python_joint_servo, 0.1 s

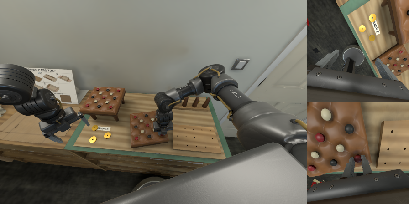R joints 80 22 -113 112 -68 -19 8, 405 -159 87, 0 0 -100, -15 -99 0, 22. L joints 112 40 -117 125 -70 7 21, 440 271 284, 0 0 -100, 48 -88 0, 110. Torso joints 902. Base. Head -16 49. Camera 125 -21 745, 63 -18 -75, -27 -96 0
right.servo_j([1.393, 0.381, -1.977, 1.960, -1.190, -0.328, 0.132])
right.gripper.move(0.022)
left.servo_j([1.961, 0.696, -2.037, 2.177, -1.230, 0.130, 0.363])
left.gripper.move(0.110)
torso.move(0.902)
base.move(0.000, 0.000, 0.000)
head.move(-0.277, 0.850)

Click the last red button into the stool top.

right.servo_j([1.381, 0.378, -1.980, 1.946, -1.182, -0.337, 0.119])
right.gripper.move(0.000)
